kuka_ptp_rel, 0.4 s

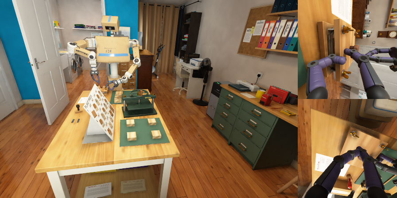R joints 84 37 -110 119 -71 -16 74, 296 -248 922, 1 0 -100, -12 99 0, 0, tips 0 26 137, 0 33 156. L joints 48 1 -109 51 4 26 -129, 345 -138 872, 2 -94 -35, -1 -35 94, 0, tips 0 -2 145, 0 -11 108. Torso joints 618. Base. Camera 1986 -213 1464, -85 32 -41, 33 94 5

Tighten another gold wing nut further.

R: PTP_REL {A1 1.58, A2 -2.89, A3 -3.82, A4 6.52, A5 1.08, A6 -2.57, A7 8.73}
R: SET_thumb({thumb_x 0.0, thumb_y -0.2, thumb_z -0.9})
L: PTP_REL {A1 -0.13, A2 -0.17, A3 -0.01, A4 -0.44, A5 0.03, A6 0.24, A7 -0.03}
L: SET_thumb({thumb_x 0.0, thumb_y 1.5, thumb_z 0.4})
SET_torso({t1 0.9})
